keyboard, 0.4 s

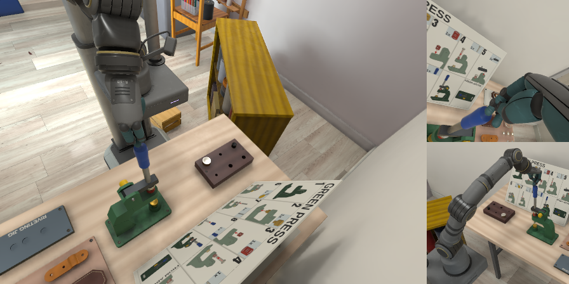R -97 324 237, 0 100 0, 13 0 -99, 0, tips 13 53 97, 19 38 103, 4 30 98. Base. Camera 672, 10 80 60, 99 -12 0

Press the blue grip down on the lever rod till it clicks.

> r1 thumb -2 -5 7 index 1 3 3 middle 0 3 2
